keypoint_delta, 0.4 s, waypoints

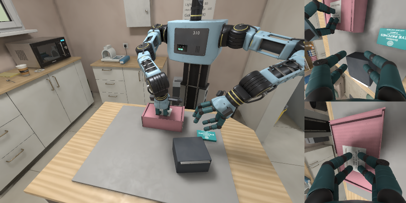R 42 421 564, 13 90 42, -26 44 -86, 11, tips 18 -14 131, 19 13 131, -19 13 131, -19 -14 131. L 182 379 423, -64 77 10, 76 64 -12, 39, tips 19 28 131, 19 -28 131, -19 -28 131, -19 28 131. Base. Camera 1420, -2 54 84, 100 4 0

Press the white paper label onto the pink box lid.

R448472517513478545485524453t500476500i500527500m500527500r500476500 L500501499t500500500i500500500m500500500r500500499 B500500500
